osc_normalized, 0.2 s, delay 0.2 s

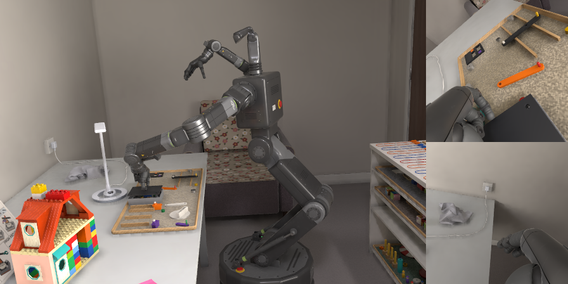R 461 -225 478, -5 41 -91, 99 12 0, 96, tips 15 -12 123, 21 106 124, 4 106 125, -13 107 122, -28 104 102. L 391 495 48, -4 1 -100, -38 92 3, 26, tips 16 -19 107, 16 -75 108, 7 -45 62, -10 -42 56, -22 -42 51. Base. Camera -648 1992 696, 41 -88 -24, -91 -40 -7

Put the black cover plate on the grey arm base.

[0.000, 0.000, 0.000, 0.000, 0.000, 0.000, -1.00, 0.000, 0.000, 0.000, 0.000, 0.000, 0.000, 0.000, 0.000, 0.000, 0.000, 0.000, 0.000, 0.000, 0.000, 0.000, 0.000, -0.002, -0.015, 0.000, 0.000, 0.000, 0.78, 0.000, 0.000, 0.000, 0.000, 0.000, 0.000, 0.000, 0.000, 0.000, 0.000, 0.000, 0.000, 0.000, 0.000, 0.000, 0.000, 0.000, 0.000]
